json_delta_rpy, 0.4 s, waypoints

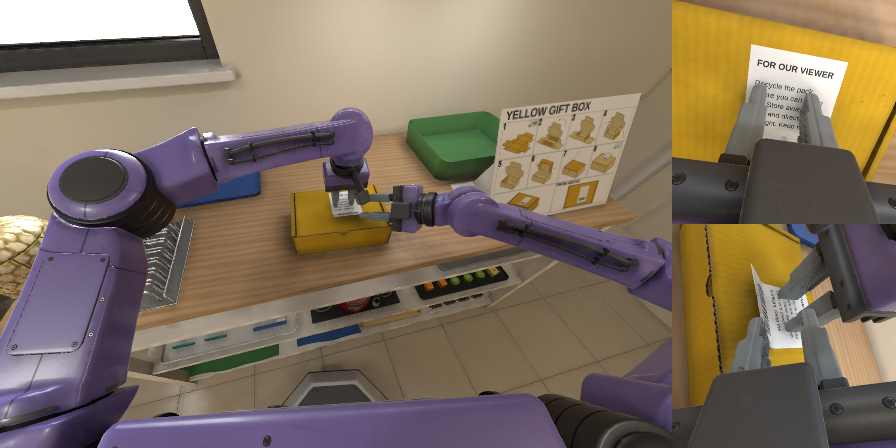R 489 -94 118, 47 80 -38, 63 0 78, 30. L 542 -44 91, 21 2 -98, 10 -99 0, 31. Base. Head -3 50. Camera 125 -4 496, 64 -3 -77, -5 -100 0

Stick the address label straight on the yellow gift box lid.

{"right": {"position": {"x": -2.9, "y": -2.9, "z": 0.9}, "rotation": {"roll": 0.0, "pitch": 0.4, "yaw": 0.0}}, "left": {"position": {"x": 0.3, "y": 0.8, "z": -9.1}, "rotation": {"roll": 0.2, "pitch": 0.3, "yaw": 0.0}}}
